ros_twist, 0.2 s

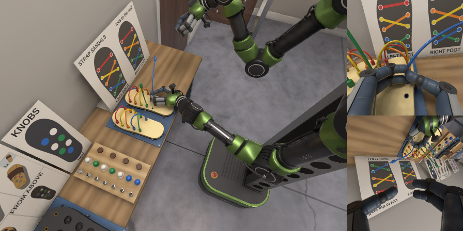R 591 -148 1087, 52 62 -59, -53 77 35, 27, tips 0 -22 129, 12 22 130, -12 21 130. L 632 51 872, 99 5 -16, 2 -98 -22, 0, tips 0 8 129, 12 -4 131, -12 -7 131. Base. Camera 359 503 1586, 16 -46 -87, -93 -37 3

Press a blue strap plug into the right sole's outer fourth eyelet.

right_twist: {linear: {x: 0.000, y: 0.000, z: 0.000}, angular: {x: 0.00, y: 0.00, z: 0.00}}
right_gripper: {position: 0.027}
right_thumb: {thumb_x: 0.000, thumb_y: 0.000, thumb_z: 0.000}
right_index: {index_x: 0.000, index_y: 0.000, index_z: 0.000}
right_middle: {middle_x: 0.000, middle_y: 0.000, middle_z: 0.000}
left_twist: {linear: {x: 0.001, y: 0.000, z: 0.020}, angular: {x: 0.00, y: 0.00, z: 0.00}}
left_gripper: {position: 0.012}
left_thumb: {thumb_x: 0.000, thumb_y: 0.087, thumb_z: 0.017}
left_index: {index_x: 0.000, index_y: -0.094, index_z: 0.014}
left_middle: {middle_x: 0.000, middle_y: -0.091, middle_z: 0.016}
cmd_vel: {linear: {x: 0.000, y: 0.000}, angular: {z: 0.00}}
